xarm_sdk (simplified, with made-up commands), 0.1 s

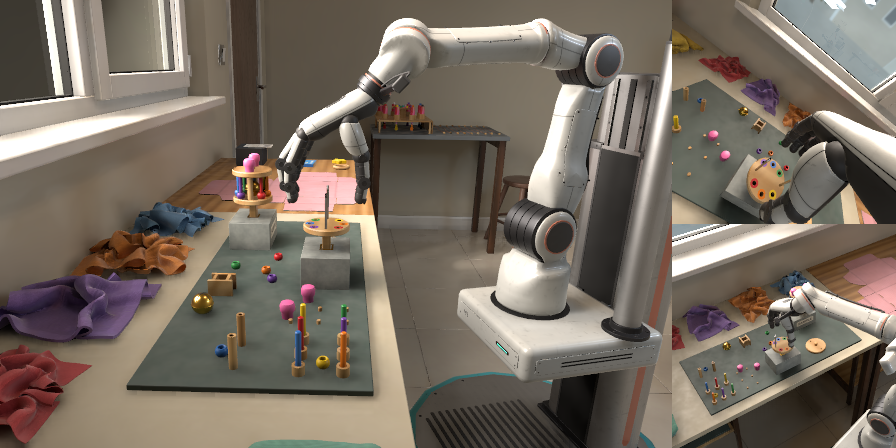R 543 26 178, 1 0 -100, 97 -26 1, 105, tips 21 3 177, 30 129 178, 6 130 178, -18 130 173, -39 132 153. Base. Camera 745 937 410, -23 -93 -30, -97 23 1
arm.set_servo_cartesian([543.1, 26.4, 177.8, 179.5, -0.3, 75.2])
arm.set_gripper_position(652)
arm.move_thumb(21.0, 3.2, 176.9)
arm.move_index(29.5, 128.8, 178.1)
arm.move_middle(5.7, 129.5, 178.3)
arm.move_ring(-17.5, 129.5, 172.7)
arm.move_little(-39.4, 131.8, 153.1)
base.move(0.0, 0.0, 0.0)

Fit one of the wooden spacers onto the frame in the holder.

arm.set_servo_cartesian([542.7, 26.2, 195.7, 179.7, -0.2, 75.2])
arm.set_gripper_position(653)
arm.move_thumb(21.4, 3.0, 176.9)
arm.move_index(29.5, 129.0, 178.1)
arm.move_middle(5.8, 129.7, 178.3)
arm.move_ring(-17.5, 129.7, 172.7)
arm.move_little(-39.5, 132.0, 153.0)
base.move(0.2, 0.0, 0.0)
